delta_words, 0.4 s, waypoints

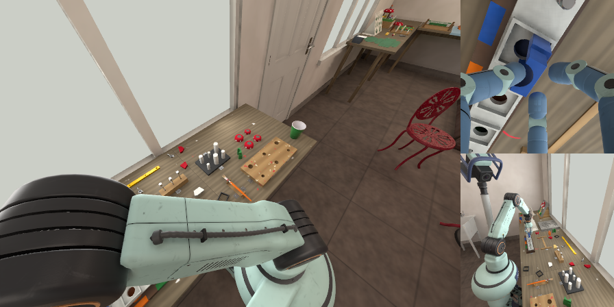R -402 627 -80, 1 100 -3, -69 2 72, 25, tips 0 -21 146, 17 10 147, -18 10 146. Base. Camera 725, 0 78 63, 100 0 0

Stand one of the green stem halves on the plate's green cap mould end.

R right 4 up 20 away 5 open 6t500497500i503501500m497501500
